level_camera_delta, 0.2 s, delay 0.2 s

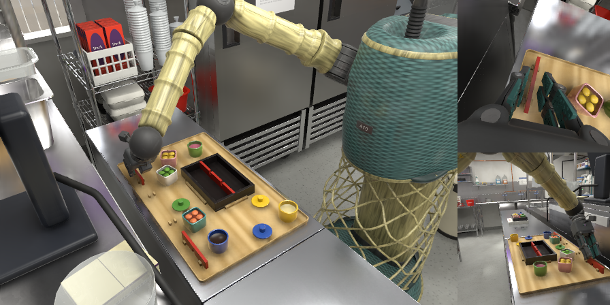R -322 685 920, -38 74 56, 83 0 56, 26. Base. Camera 739, -2 57 82, 100 4 0

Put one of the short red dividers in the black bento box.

R500511500499500501500 B500500500
